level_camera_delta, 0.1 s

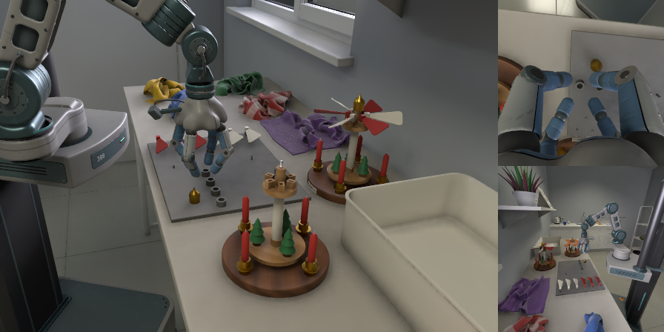R -93 437 864, 0 100 0, 36 0 93, 41, tips 0 -30 157, 30 0 157, 0 30 157, -30 0 157. Base. Camera 563, 1 45 89, 100 -3 0

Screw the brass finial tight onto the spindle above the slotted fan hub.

R486521517500465500501t500500500i500500500m500500500r500500500 B500500500
